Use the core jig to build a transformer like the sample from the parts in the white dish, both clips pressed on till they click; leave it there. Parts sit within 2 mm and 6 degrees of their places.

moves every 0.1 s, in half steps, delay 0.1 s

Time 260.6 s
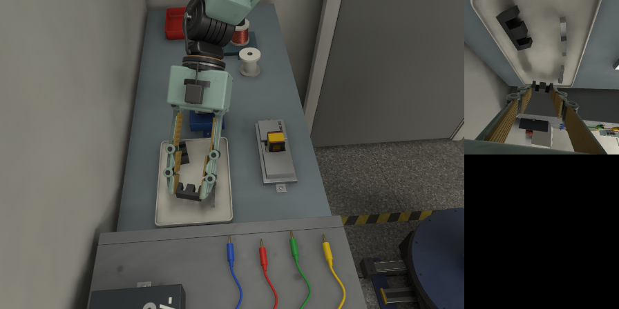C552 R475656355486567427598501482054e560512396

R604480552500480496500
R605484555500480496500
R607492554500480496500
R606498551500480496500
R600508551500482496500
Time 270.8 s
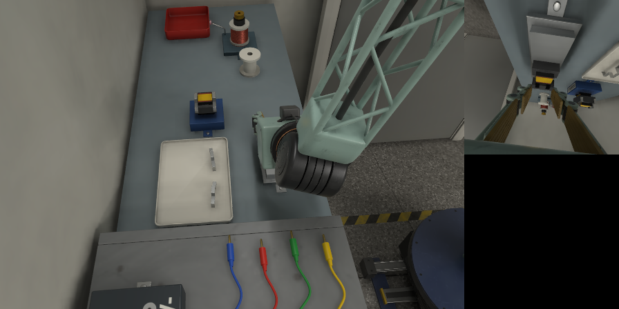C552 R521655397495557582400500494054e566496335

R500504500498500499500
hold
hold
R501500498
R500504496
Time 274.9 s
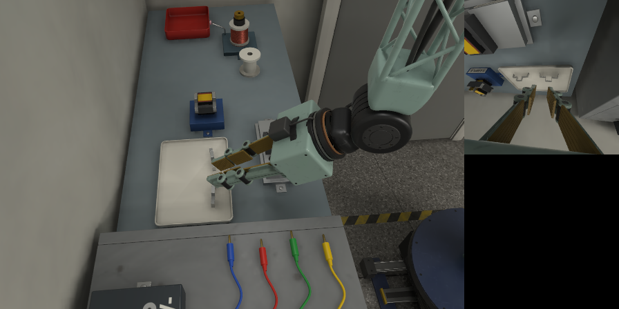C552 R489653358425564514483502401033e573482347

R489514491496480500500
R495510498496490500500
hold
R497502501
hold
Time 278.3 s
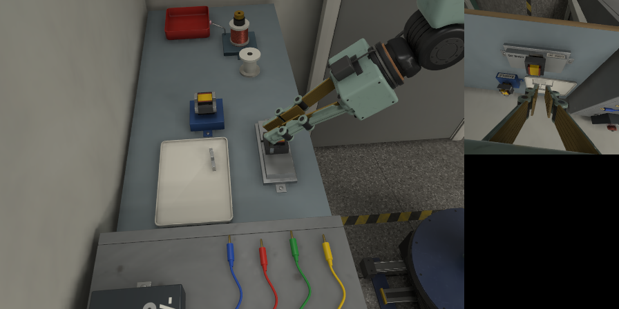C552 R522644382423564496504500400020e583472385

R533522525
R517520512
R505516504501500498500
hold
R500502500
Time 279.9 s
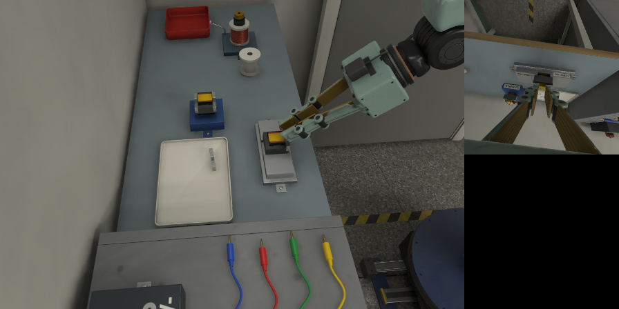C552 R530652388424564495506500400020e578481397

R498512499
R498510499
hold
hold
R500504500
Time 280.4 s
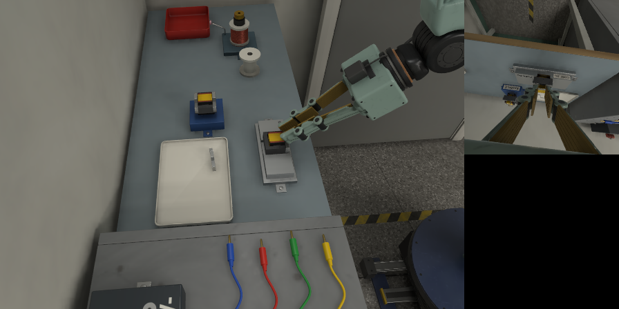C552 R530653388423564495506500400020e577483397

R500500500499500497510
R500498500
hold
hold
hold
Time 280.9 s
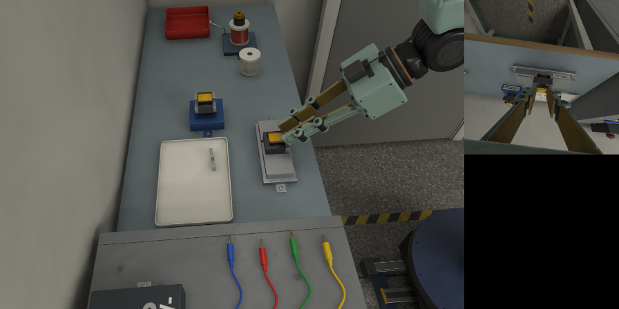C552 R530653388424565495506499400030e578481397

hold
R494490499
R486478498501498503500
R461472494501496503500
R432474490499496502500
R410482487498494504500
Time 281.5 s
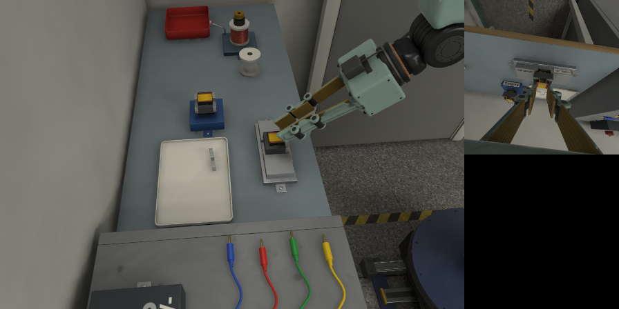C552 R526649387423564494508500400030e580478395

R399490486500494504503
R392500487500494504500
R394508484499494506500
R403520488499494506500
R417528490500496504500
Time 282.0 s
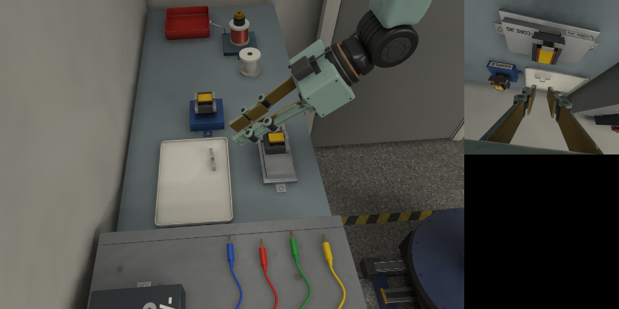C552 R499648383422561489513499401033e578479389

R440530491500498504500
R466530494500498504500
R486522498
R497516501
R500506500
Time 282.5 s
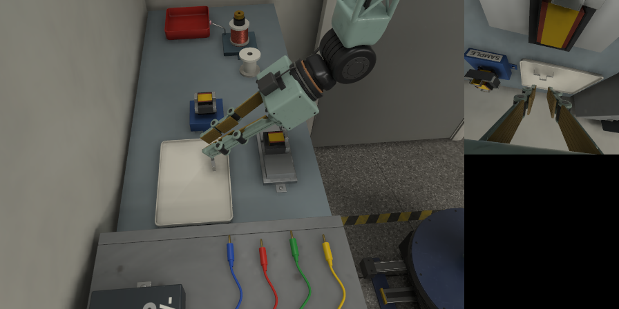C552 R485655381421559487516500401033e571488388

hold
R500500500
hold
R500504500
R500516500
R500526500
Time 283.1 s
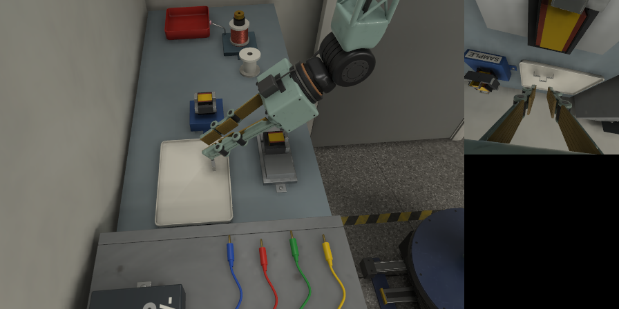C552 R485656381420559487516500401033e570491388

R500526500
R500518500
hold
hold
hold
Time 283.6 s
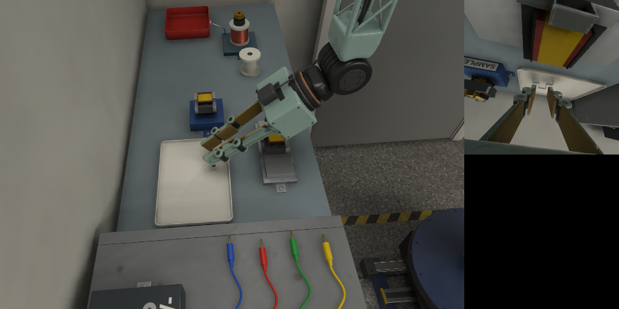C552 R485661381420559487516500401033e567495389

R500502500500500500480
hold
hold
hold
hold
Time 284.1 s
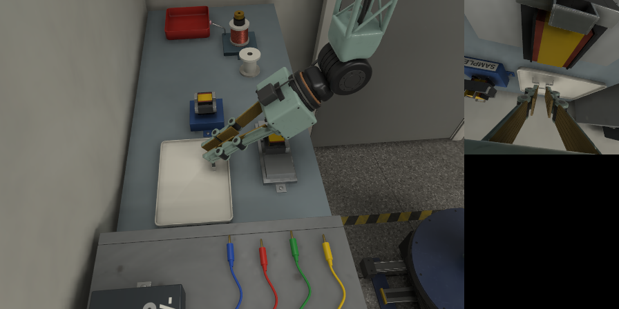C552 R485661381420559487516500401020e567495389

hold
hold
R500500500500500500493
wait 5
R504488502
R512474503
R533456506500502500500
R555444509500504500500
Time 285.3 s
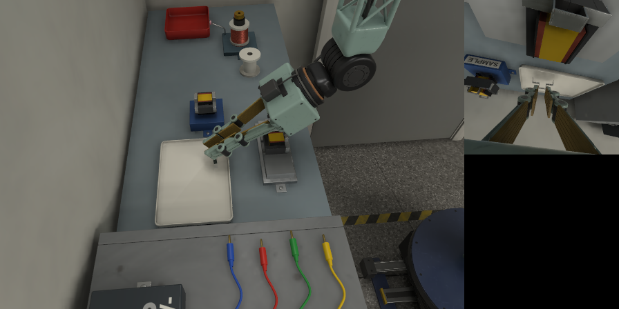C552 R488656382420559488515500401019e571490389

R578442512500508500500
R591450516500508500500
R594468515500508500500
R589484515498508499500
R567506512
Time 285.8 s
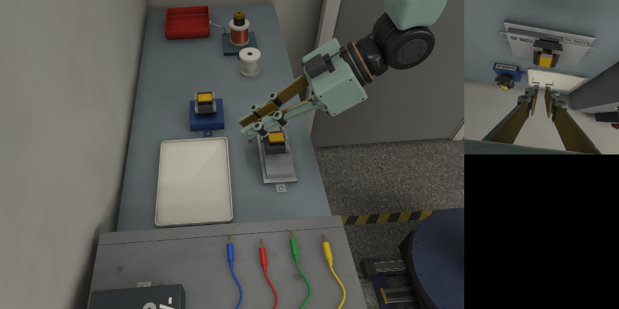C552 R511645386419559494508500400019e580477391

R542518508500502500500
R518522504500502500500
R506516501
R502508501
hold
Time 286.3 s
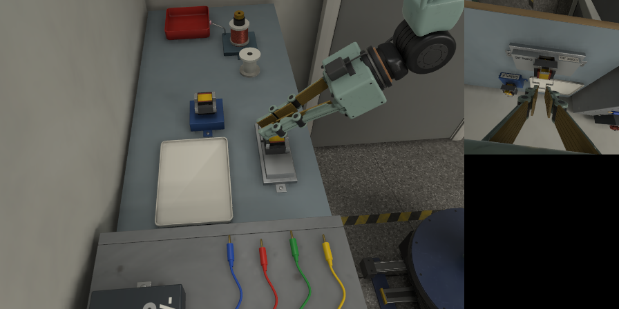C552 R517648387419558495506500400019e577481394

hold
hold
R500502500
R500504500
R500508500
R501510498
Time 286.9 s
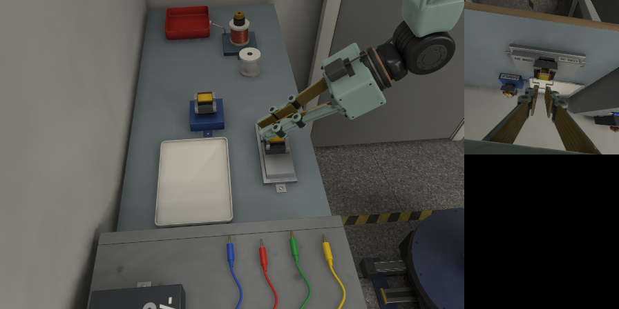C552 R517649387419559495506500400019e577482394

R501512498
R500512500
R499512502
R500510500
R498510499
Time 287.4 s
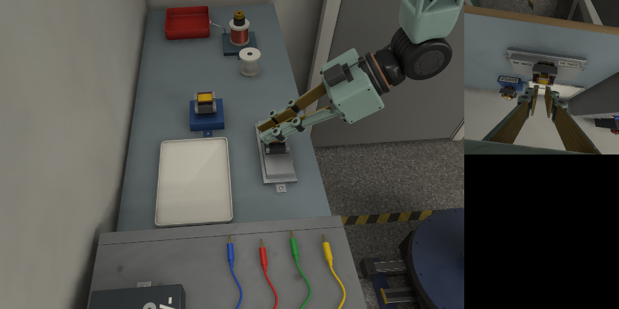C552 R517652387419559495506500400019e575485394

R498510499
R500510500
hold
hold
R498504499
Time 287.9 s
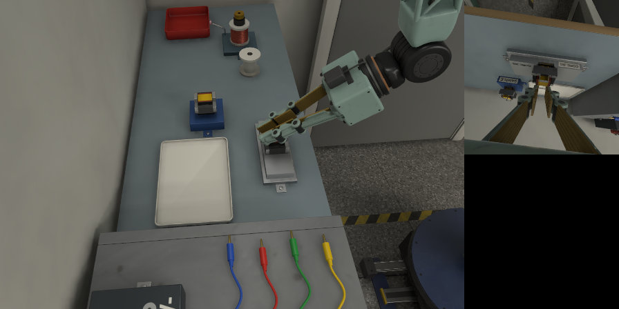C552 R517653387419558495506500400019e574487395

R500502500501500498510
hold
hold
R500500500
hold
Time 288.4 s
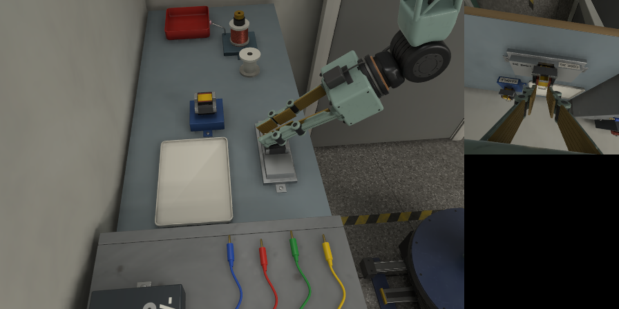C552 R517653387419559495506500400030e574486394

hold
hold
hold
R500486500
R500470500
R502444501
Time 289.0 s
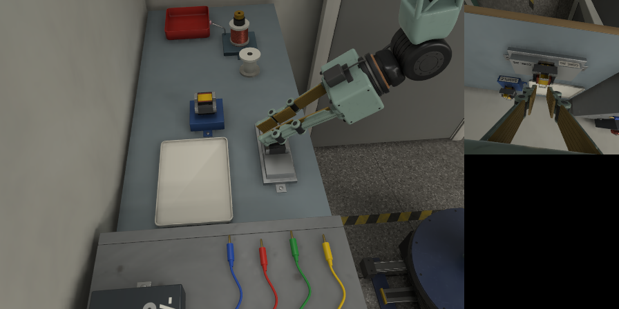C552 R517651387419559495506500400030e575485394

R503422499500500500540
R511408500500500500540
R520410500500500500540
R536432503498500499540
R549456504500500500540
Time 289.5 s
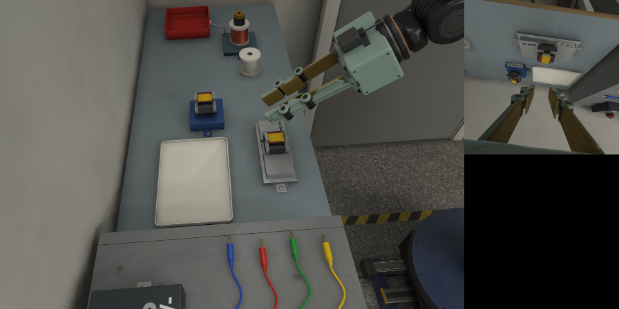C552 R521630387419559495506500400048e591464390

R540478504500500500535
R526494501
R513502501
hold
hold
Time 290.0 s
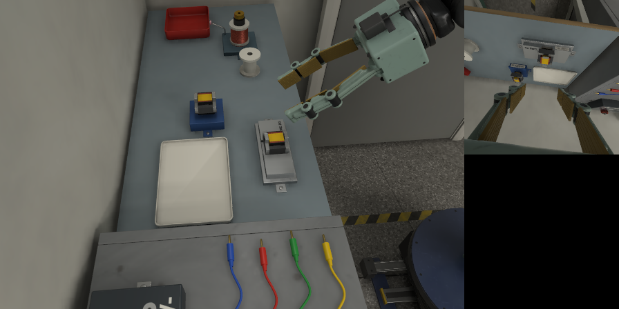C552 R529626388419559495506500400090e598458391

R498500499
hold
hold
hold
hold
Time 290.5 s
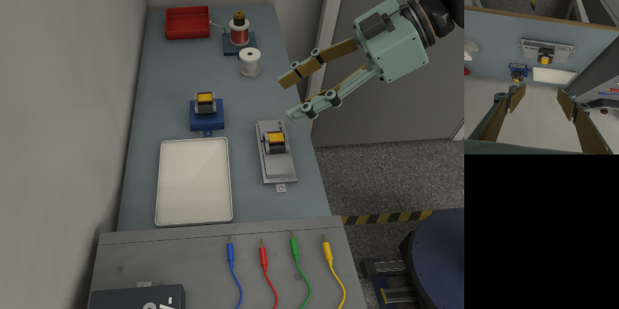C552 R528626388419559495506500400090e598458391

hold
hold
hold
hold
hold
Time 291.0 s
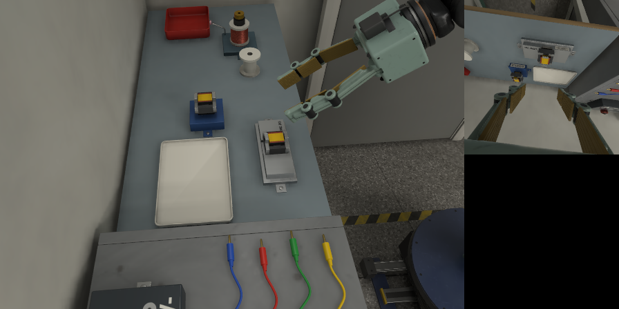C552 R528626388419559495506500400090e598458391

done
